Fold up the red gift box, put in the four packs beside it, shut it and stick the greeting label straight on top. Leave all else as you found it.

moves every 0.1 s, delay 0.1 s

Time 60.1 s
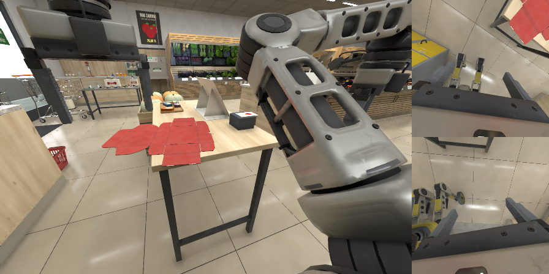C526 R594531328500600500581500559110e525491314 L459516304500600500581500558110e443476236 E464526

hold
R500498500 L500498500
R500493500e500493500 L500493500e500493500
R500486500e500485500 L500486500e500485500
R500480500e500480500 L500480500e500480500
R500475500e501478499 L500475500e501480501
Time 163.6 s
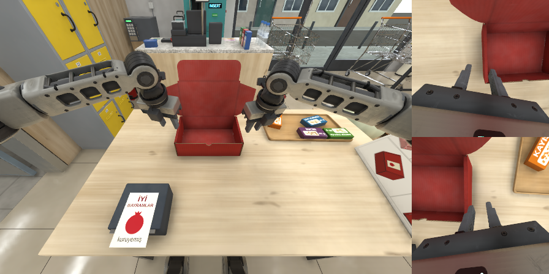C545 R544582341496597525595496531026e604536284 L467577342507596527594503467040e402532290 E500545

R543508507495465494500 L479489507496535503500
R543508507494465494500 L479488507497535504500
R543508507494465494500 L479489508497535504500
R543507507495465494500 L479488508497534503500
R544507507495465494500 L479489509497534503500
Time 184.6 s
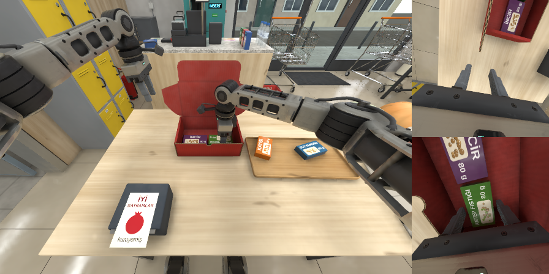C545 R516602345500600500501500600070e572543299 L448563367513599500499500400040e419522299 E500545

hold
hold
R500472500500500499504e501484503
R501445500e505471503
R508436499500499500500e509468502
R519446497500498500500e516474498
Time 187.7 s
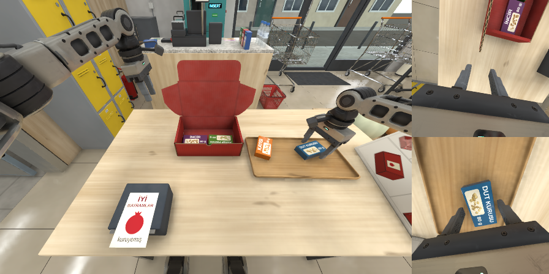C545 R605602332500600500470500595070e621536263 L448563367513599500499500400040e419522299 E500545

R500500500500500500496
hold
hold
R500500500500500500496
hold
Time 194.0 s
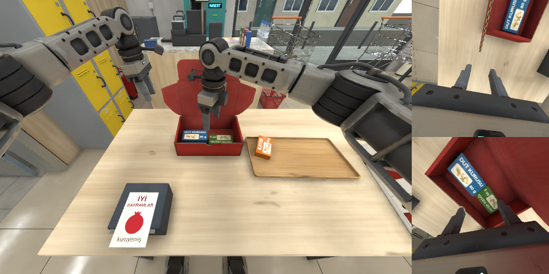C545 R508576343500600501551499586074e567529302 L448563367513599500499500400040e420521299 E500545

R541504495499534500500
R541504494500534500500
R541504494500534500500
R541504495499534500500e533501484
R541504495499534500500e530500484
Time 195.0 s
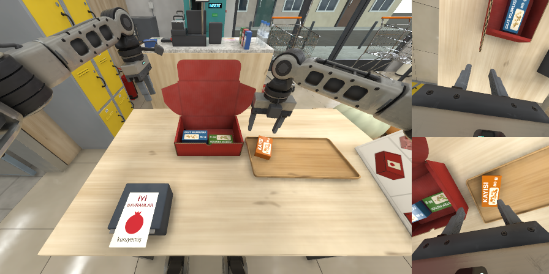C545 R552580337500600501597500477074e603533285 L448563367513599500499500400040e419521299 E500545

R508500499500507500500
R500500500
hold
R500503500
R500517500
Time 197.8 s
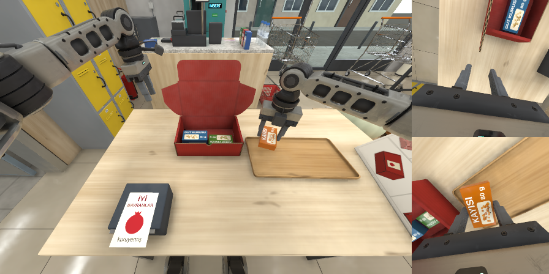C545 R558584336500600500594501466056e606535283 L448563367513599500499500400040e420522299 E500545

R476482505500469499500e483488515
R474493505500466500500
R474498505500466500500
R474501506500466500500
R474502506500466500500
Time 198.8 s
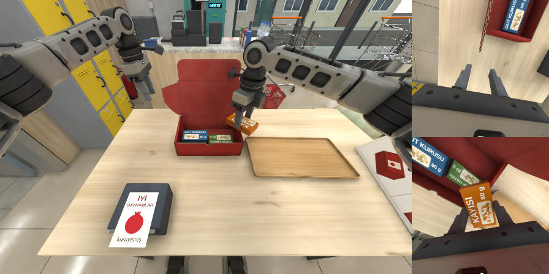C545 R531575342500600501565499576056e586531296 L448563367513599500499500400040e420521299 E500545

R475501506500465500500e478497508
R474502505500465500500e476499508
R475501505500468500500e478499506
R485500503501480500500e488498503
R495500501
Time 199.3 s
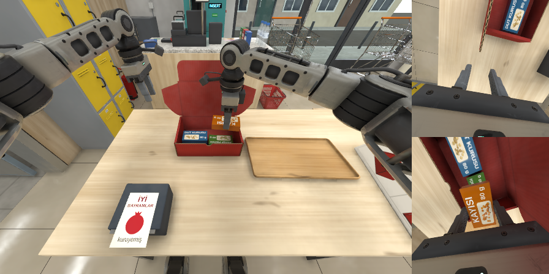C545 R518577345500600500508500600056e574530300 L448563367513599500499500400040e419522299 E500545

R500499500500499501500
hold
hold
R500517500
R500534500
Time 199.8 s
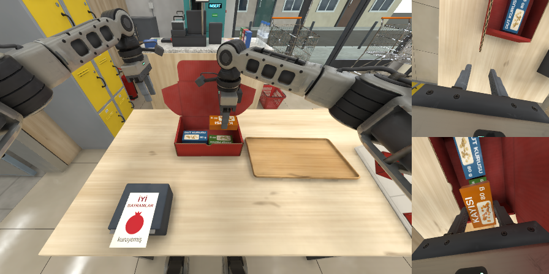C545 R516577345499600500501500600056e573530301 L448563367513599500499500400040e419522299 E500545

R500542500
R500538501
R500527500
R500515500500500499514
R500506500
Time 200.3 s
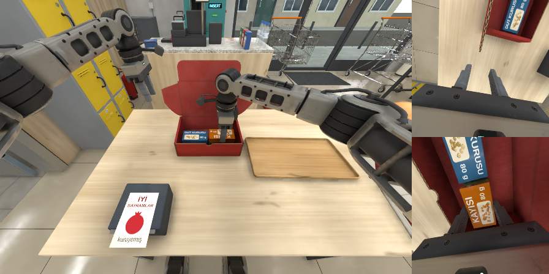C545 R516595345500600500502500600056e573539300 L448563367513599500499500400040e419522299 E500545

hold
hold
hold
hold
R500473500
R504449498e508473501
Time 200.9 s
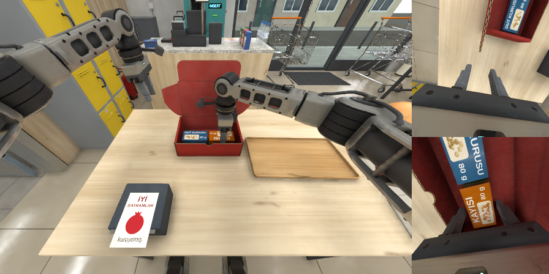C545 R516596345500600500502500600070e572540300 L448563367513599500499500400040e419522299 E500545

R518449491
R535467482
R549485476
R554498471500500500460
R553507466499501500460
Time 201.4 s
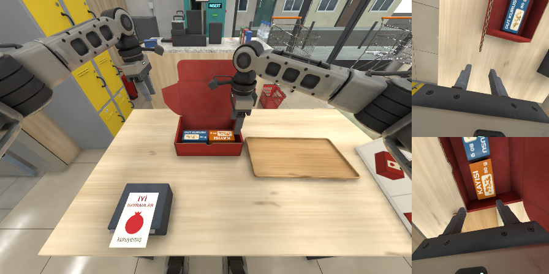C545 R529576339500600501502499600070e587530296 L448563367513599500499500400040e420521299 E500545

R549512462499501500460
R542519457499501500488e547505459
R535524452
R532526450
R529524453
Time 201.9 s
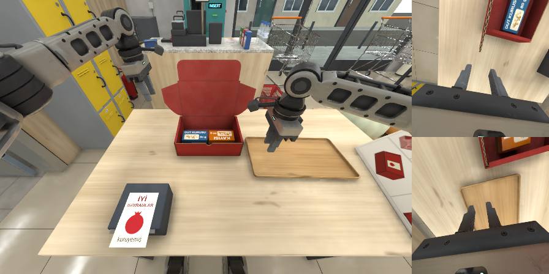C545 R553584317500600501503499600026e612534276 L448563367513599500499500400040e420522299 E500545

R518515470
hold
R500500500
hold
R501503501
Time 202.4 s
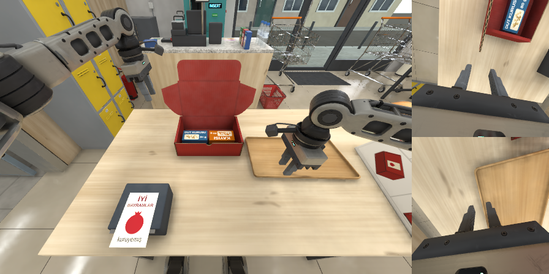C545 R561590304500600500503500600026e621535263 L448563367513599500499500400040e420522299 E500545

R501522502
R500539502
R500535501
R500519501500499500474
R500507500
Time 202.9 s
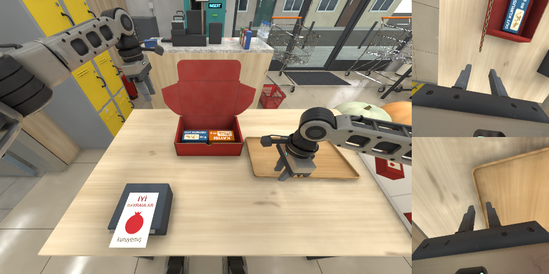C545 R561602305500600500503500600026e620539263 L448563367513599500499500400040e419521299 E500545

hold
R500501500
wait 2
R501501502
R503501515
R505501531
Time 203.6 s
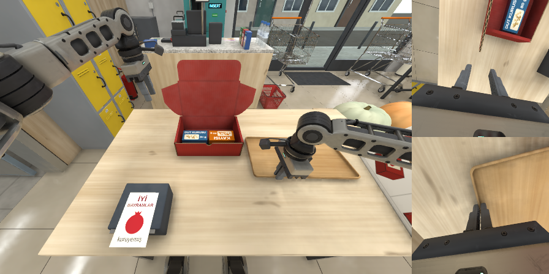C545 R562604305500600500503500600005e620540264 L448563367513599500499500400040e420522299 E500545

R506500539501500500500e490498517
R507500539
R508499538
R509499538
R511499537
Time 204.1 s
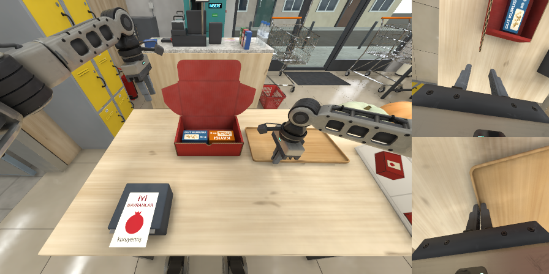C545 R565604323500600500503500600005e614540272 L448563367513599500499500400040e420521299 E500545

R514499535
R518499533
R522499530
R527499525
R532499520
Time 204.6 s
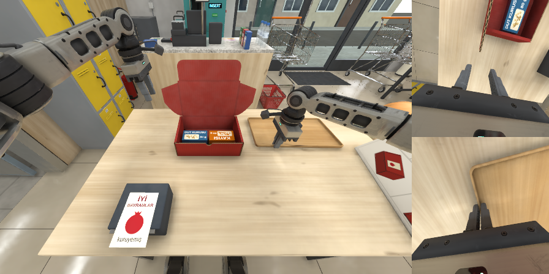C545 R573604341500600500503500600005e608540279 L448563367513599500499500400040e420521299 E500545

R535499515
R534499511
R521499506
R507499502500500500515
R500500500
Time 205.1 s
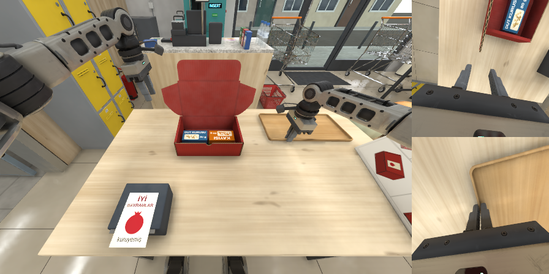C545 R589604348499600500503500600005e608540279 L448563367513599500499500400040e419521299 E500545

hold
hold
R500497499
R499477500e503487499
R497456501501500500520
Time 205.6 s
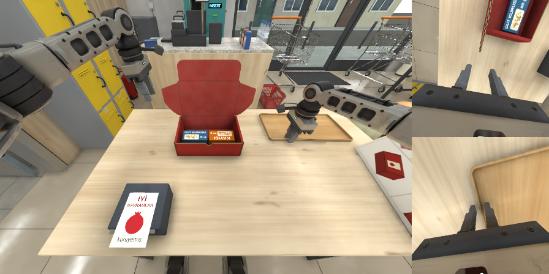C545 R589604348500600500502500600020e608540279 L448563367513599500499500400040e420521299 E500545

R486449503500500501500
R474453505500500503500
R463460509500499505500
R458465512500500505500
R458468519499500505500
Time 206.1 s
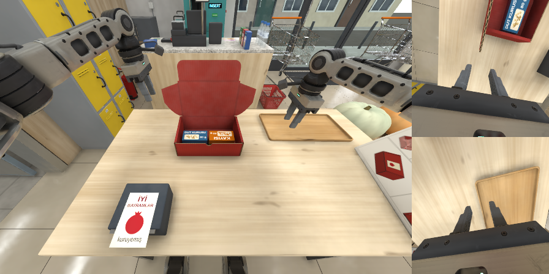C545 R579580351496600501502499600040e606532283 L448563367513599500499500400040e419522299 E500545

R461470527500499505500
R465472533500499504500
R470474534500500504500
R481484523
hold
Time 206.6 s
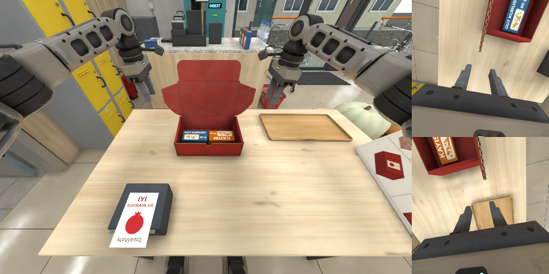C545 R560565365487599500501500600040e584524297 L448563367513599500499500400040e419522299 E500545

R501500501
hold
R499500500 L501500500
R488500500 L513500502
R474500500 L527500503500499499500
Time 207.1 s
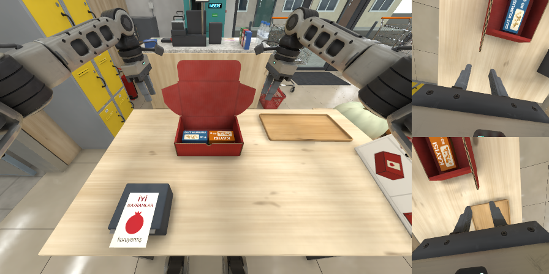C545 R558563367487599500501500600040e581523298 L448563367513599500499500400040e420522299 E500545

R466501500500501501500e486497505 L535500504
R467501500500501501460 L533500504500499499460
R479499500 L522500503
L509500501
R498500500
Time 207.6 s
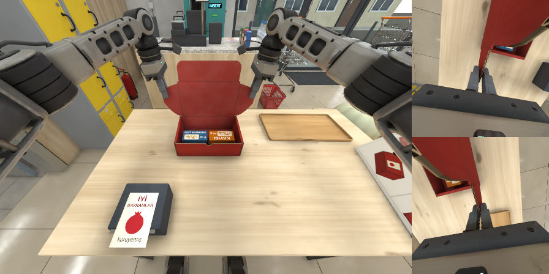C545 R544563367486599500502500600003e574522300 L463563368514599500500500400003e430521302 E500545

R498500499500501500500 L502500500500500500500
R497500496500508500500 L502500497500493500500
R497500493500517500500 L502500493500483500500
R495500489500525500500 L504500489500475500500
R494500487500530500500 L505500487500470500500e478501494
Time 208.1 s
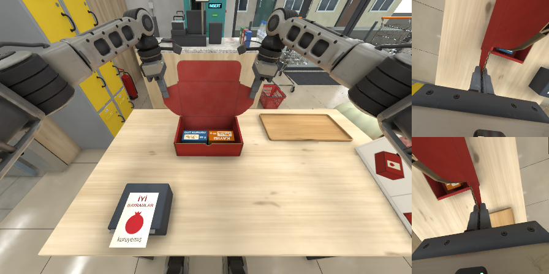C545 R544563366486599502515500599002e578523299 L463563367514599502512500401002e427522301 E500545

R493500487500532501500 L507500487500468500500e481500493
R491500488500533501500 L509500487500467500500e487500495
R490500489500533501500e508500498 L510500488500466500500e492500497
R489500490500533500500e504497499 L511500489499467500500e497499499
R488500491500533500500 L512500491499467500500e501498500
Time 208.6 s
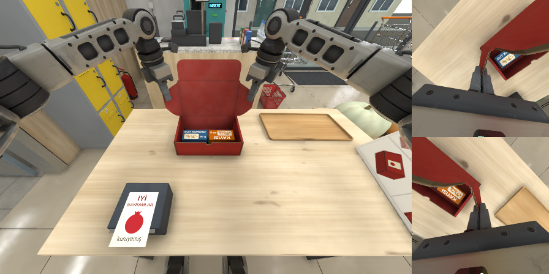C545 R541563360490599510567500574002e586524296 L466563361510599510565501424002e418522298 E500545

R487500492500533501500 L513500491500467500500
R487500493501533501500 L513500492501467500500
R487501494502533501500 L514501493502468499500
R487502494504532501500 L513502493504469499500
R489503493506528501500e500498500 L512503493506472498500
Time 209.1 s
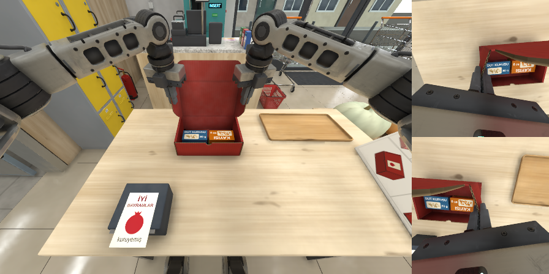C545 R534563356497599516597500522002e585524296 L472563357503599516597501475002e419522299 E500545

R493508489514519501500 L507508488514481498500
R497513484523509501500 L503513483523491499500
R500518480528503500500 L500518480528497499500e467509485
R501520481530501500500 L499521482530499500500e472512487
R501523484530501500500 L498524484530500500500
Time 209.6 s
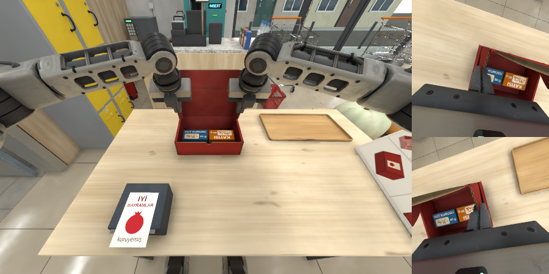C545 R530568349502588547600501494002e594528292 L475568350500588547600499503002e410525295 E500545

R501523486529501500500 L499524486529499500500
R500518490522501500500 L499520490523499499500
R500512494515500500500 L500513494515499499500
R500506499508500500500 L499507498508499499500
hold
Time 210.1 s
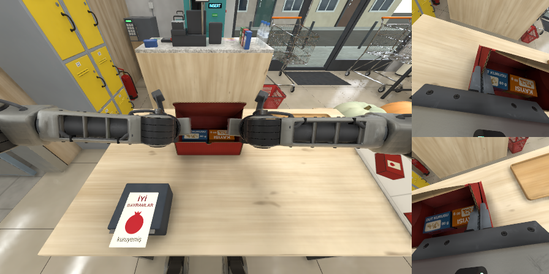C545 R530579342502559581600504495002e600539286 L475579343500559581600496502002e404536291 E500545

L499500500500500500500
hold
L500500500
R500499500
hold
R500499500500501500523
